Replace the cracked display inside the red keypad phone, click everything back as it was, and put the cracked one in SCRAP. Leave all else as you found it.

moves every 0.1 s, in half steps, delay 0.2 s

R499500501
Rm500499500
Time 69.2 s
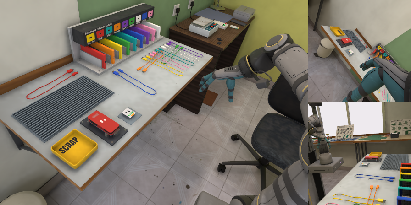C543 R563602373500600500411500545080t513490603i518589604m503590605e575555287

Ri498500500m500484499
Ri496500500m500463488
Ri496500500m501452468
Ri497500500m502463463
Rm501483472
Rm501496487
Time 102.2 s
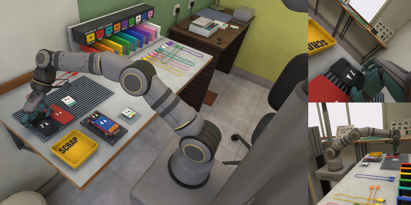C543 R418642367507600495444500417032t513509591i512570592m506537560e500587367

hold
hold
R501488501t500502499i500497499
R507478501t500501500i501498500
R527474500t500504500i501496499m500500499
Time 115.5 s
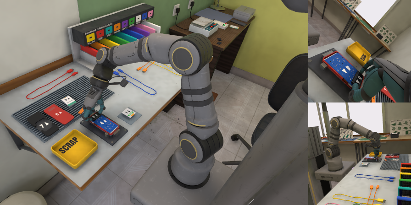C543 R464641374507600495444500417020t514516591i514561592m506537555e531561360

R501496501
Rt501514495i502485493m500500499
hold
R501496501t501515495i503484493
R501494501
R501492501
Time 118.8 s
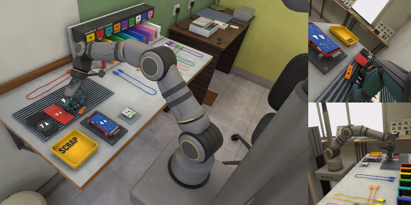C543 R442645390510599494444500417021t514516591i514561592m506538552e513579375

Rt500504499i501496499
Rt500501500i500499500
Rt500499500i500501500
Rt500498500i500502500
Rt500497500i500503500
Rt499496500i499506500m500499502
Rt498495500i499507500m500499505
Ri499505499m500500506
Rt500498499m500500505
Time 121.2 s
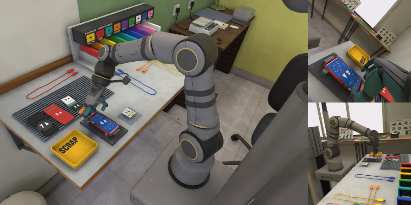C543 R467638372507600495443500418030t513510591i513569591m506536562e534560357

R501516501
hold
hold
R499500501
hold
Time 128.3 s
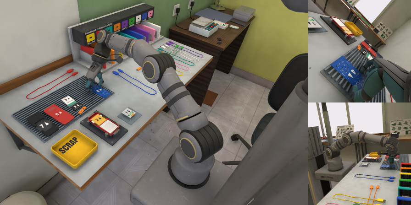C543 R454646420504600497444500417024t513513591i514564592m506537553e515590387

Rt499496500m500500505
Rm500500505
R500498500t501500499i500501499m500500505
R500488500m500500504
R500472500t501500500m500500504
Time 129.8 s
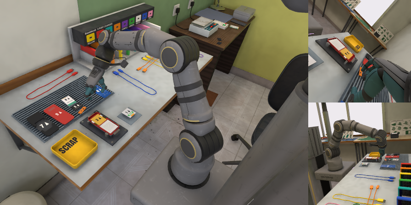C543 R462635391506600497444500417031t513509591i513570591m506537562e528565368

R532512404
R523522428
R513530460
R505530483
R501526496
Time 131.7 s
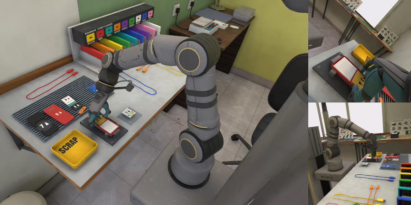C543 R469642371507600495444500417024t513514590i513565591m506537560e534560357

hold
R499498501
hold
R499496501
Rt500504499i501494499m500500499
hold
R500494500t500506499i501493498
R501494501
R501496501t500508499i501492498m500500499
R501496501
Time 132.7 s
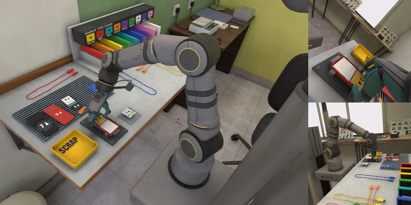C543 R469642371507600495444500417024t514514591i514564592m506537559e535559357

R499494501t500509498i501490497m500500498
R499494501
R499494501t500511497i502489496m500500498
R500494500
R501492501
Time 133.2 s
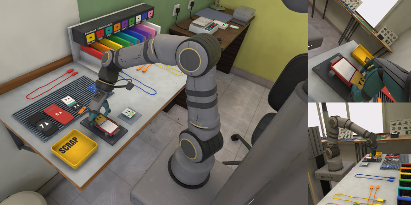C543 R469641371507600495444500417024t513514591i513564592m506537557e535559357

R501488501t501513497i502487496m500500499
R501486501
R500488500t501514496i502486495
hold
Rt501515495i502485494m500501499
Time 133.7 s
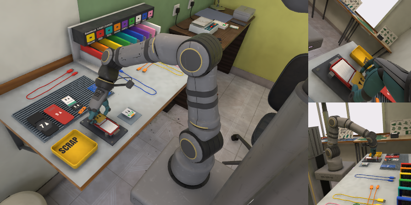C543 R469639371507600495444500417024t513514591i514564592m506537555e535559356

hold
Rt501516495i503484494m500501498
R499500504
R494500516499500499500t500513496i502486495
R486500533t500512496i500488496
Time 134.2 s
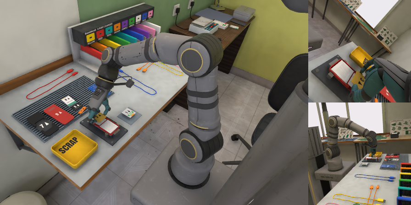C543 R469638371507600495444500417024t514514591i515564592m506538554e535559356

R475500556497500497500t500510496i500489496
R467502576t500510497i501490497
R457502599498500496500t500509497i501490497
R452504611497500494500t500508497
R454508602i501491497
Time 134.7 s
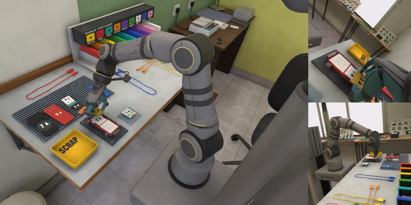C543 R464638381508599494444500417024t514514591i514564592m506538553e529564365

R465516582497500497500t500508498
R479524549
R491530524499500499500
R497528506
R500520503t500508498
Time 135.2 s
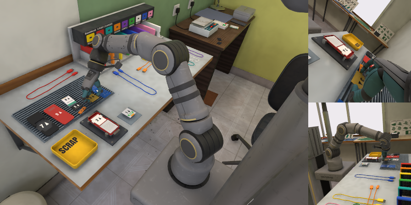C543 R457641399511599492444499417024t513514591i514564592m506538553e520576377

R500510500
hold
hold
hold
Rt500506498i501494498
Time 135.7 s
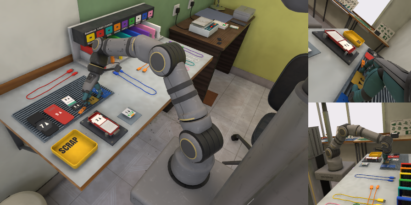C543 R456645399512599491444499417024t513514591i514564592m506538553e520577378

Rt500502500i500498500
Rt500499500i500501500
Rt499498500
Rt499497500i500503500
Rt499496501i499505500m500499503
Rt499497500m500500505
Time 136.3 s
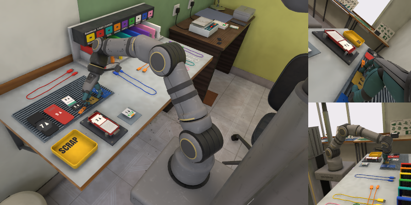C543 R456645399512599491444499417027t513512591i514565592m506538553e520577378

Rt500498500m500500505
Rm500500505
Rm499499504
R500498500m499499504
R500488500
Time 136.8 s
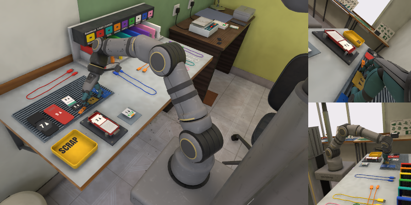C543 R456645399512599491444499417031t512509591i513570592m506537560e520577378

R501474499
R504458493501500501500
R509448478503500503500e514468470
R518458448
R530474418503500503500
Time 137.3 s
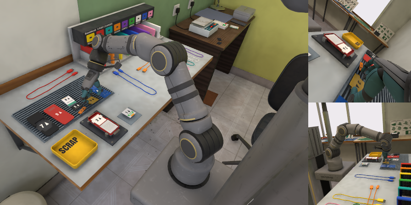C543 R457639398511599492444500417031t512509591i513570592m505537562e521574376

R537490395502500504500
R540498392502502504500
R535510410502500504500
R524520435
R514530464501500501500
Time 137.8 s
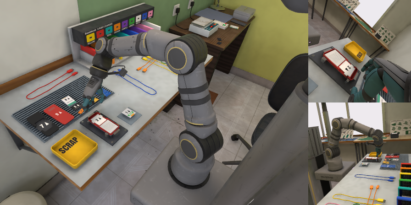C543 R464636378508600494443500418031t512509591i513570592m505537562e531562361

R505530486
R501526496
R500520500
hold
hold
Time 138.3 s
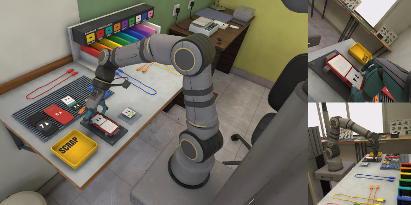C543 R466642373507600495443500418031t512509591i513570592m505537562e532561359

hold
Rt500502499i500498499
Rt501504499i501495499
hold
Rt501505500i501495500
Ri500495500
Rt500504500i499500500
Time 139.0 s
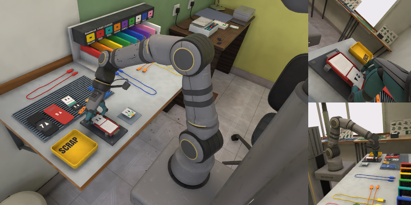C543 R466643373507600495443500418025t513513590i513565591m505537562e532561359

Rt500503499i500496499m500500499
Rm501500498
hold
Rm500500498
R499498501
hold
R499496501
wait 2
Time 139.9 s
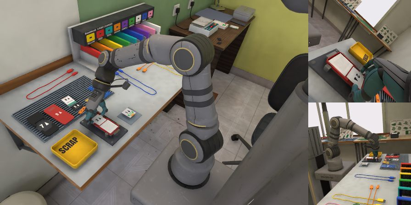C543 R466642373507600495443500418024t514514591i513565591m505537560e532561359

R501496501
Rt500504499i501494499m500500499
R501496501t500505499
R500496500t499506499i501493498m500500498
hold
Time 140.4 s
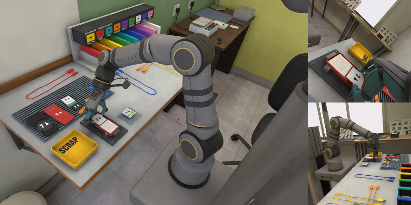C543 R466642373507600495443500418024t514514591i513564591m505537559e532561359

R500494500t500508499i501491498
hold
R500494503t501509498i502490497m500500499
R500494503t501511497i502490496
R499492501
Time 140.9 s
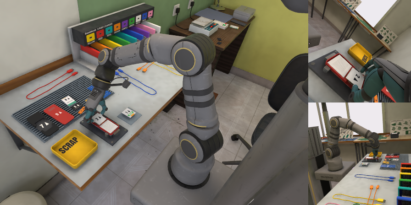C543 R466641373507600495443500418024t513513591i513564592m505537557e532561359

R500488500t500512497i501488496m500500499
R500486500
R501488501t501513496i502487495m500501498
hold
Rt501515496i502486495
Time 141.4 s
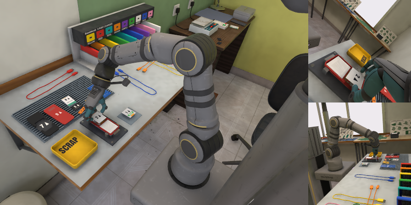C543 R466638373507600495443500418024t513514591i513564592m505537556e533560358

hold
Rt500516495i502484494m500500499
R497500503
R491500513t500513496i502486495m500500498
R481500529t500512496i502488496
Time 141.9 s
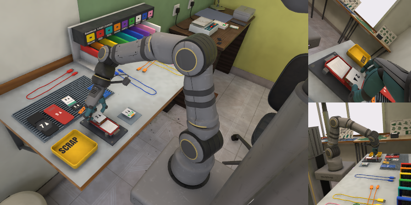C543 R466638373507600495443500418024t513514591i513564592m505538554e533560358

R469500551499500499500t500511496i502489496
R456500568497500497500t500510497i502490497
R442502588496500496500t500509497
R432502603495500493500
R428502610495500493500i501491497
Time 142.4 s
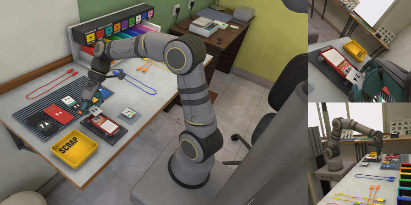C543 R458638384509599493444500417024t513514591i514564592m505538553e526566367

R429502609497500494500t500508497
R441510593498500496500
R455518572
R473528543499500499500t500507498
R487530523499500499500
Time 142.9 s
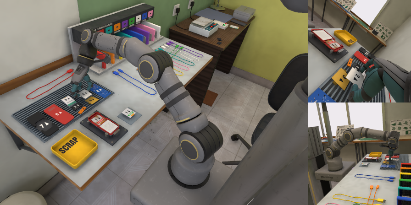C543 R445640405514599491444500417024t513514591i514565592m505538553e509591382

R496526507
R499520501
hold
hold
hold
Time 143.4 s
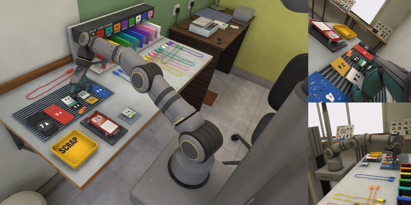C543 R443645408514598490444500417024t513514591i514564592m505538553e507599384

Rt500506498i500493498
Rt500502499i500497499
Rt500499500i500501500
Rt499498500
Ri500502500
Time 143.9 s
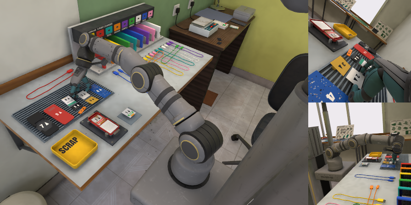C543 R443645408514598490444500417024t513514591i513565592m505538553e507599384

Rt499497500i500504500m500499503
Rt500498500m500500505
Ri499502500m500500505
Rm500500505
R500488500m500500504
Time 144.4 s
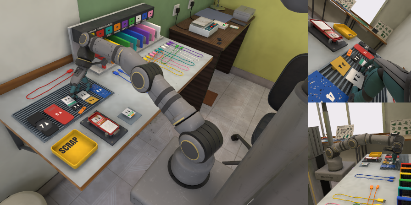C543 R443645408514598490444500417029t513510591i513568592m505537557e507599384

R500476500m500499504
R500474500
hold
hold
hold
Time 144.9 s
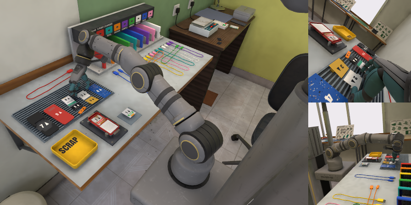C543 R443642408514598490444500417029t513510591i513568592m505536562e506599384

R501486501t500502500i500498500
R504474498t500503499
R512466484501500501500t500502500
R526466464503500503500
R543476436502500504500
R559486416502500504500
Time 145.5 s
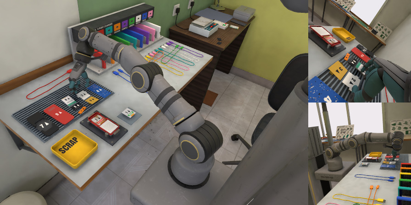C543 R444638407514599491444500417026t513513591i513567592m505536562e509592382

R570496401502502504500t501500500
R573500395504502504500
R572502393504500504500
R571502397
R561510414500500503500
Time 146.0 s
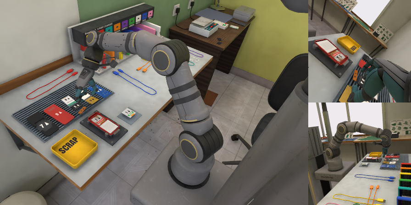C543 R456635388510599493443500418026t513513591i513567592m505536562e526566368

R547522435500500503500
R527530462
R512532481
R503528497
R500522500500500500500
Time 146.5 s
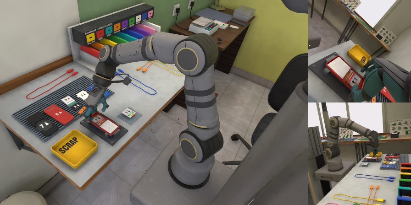C543 R467639372507600495443500418026t513513591i513567592m505536562e534560358

hold
R500504500
hold
hold
Rt500505500i500495500
hold
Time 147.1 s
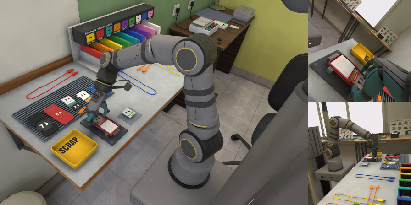C543 R467643372507600495443500418026t513513591i513567592m505536562e533560359

Ri501495500
Ri501495500
Ri501495500
Rt500498499i500498499
Rt500501499i501496498m500500499
Rt500503499i501494498m500500498
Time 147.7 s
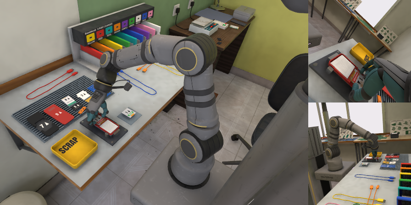C543 R467643372507600495443500418019t514516590i514560592m505536561e533560359

hold
Rt500504499i501493498m500500498
R500498503t500504499m500500498
Rt500505498i501492497
R500496503t500506498i501491497m500500498
hold
R501494501t500507498i501490496
hold
R501496501t501508498i502488496m500501499
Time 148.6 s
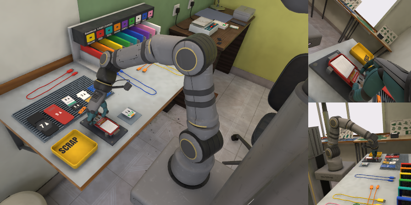C543 R467642372507600495443500418019t514517591i514560592m505536558e533560359

R500496503t501509497m500501498
R499494501
Rt501511496i502487494
R501494501
R501494501
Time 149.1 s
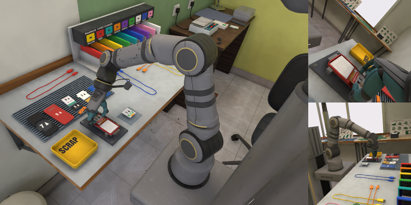C543 R467642372507600495443500418019t514517591i514560592m505537556e533560358

R501494501t501513495i503485493m500500499
R500492500
R500490500
R500486500t500515495i502484493m500500499
R499488501t500515494i502483492m500500498
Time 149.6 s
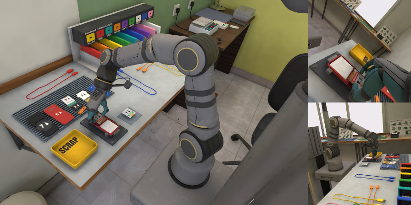C543 R467640372507600495443500418019t514517591i514560592m505537555e534560358

hold
hold
R501498501
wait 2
R495500487499514499500t500514495i503484493m500501500
R488500472499530499500t500512496i503486494
